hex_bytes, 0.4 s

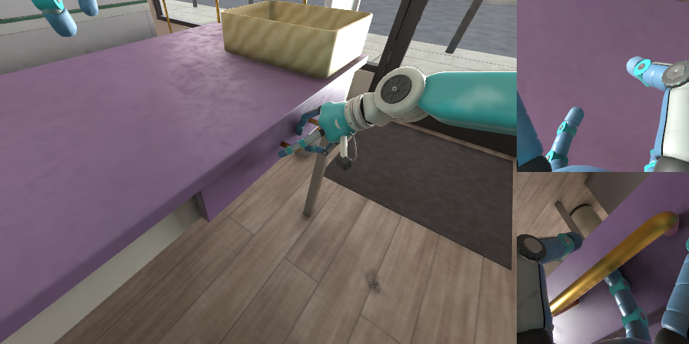R 101 303 423, -59 67 46, -51 -75 42, 26, tips 0 -33 123, 90 0 113, 0 7 122, -90 0 113. L -161 37 240, 0 100 1, 26 1 -97, 60, tips 0 37 123, 96 0 108, 0 -37 123, -93 0 111. Base. Head 8 45. Camera 1020, 0 71 71, 100 0 0

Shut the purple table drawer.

8017FC7A7800800800B2A800800800800800800800800800800800800800800800800800800863800800800800800800800800800800800800800800800800800
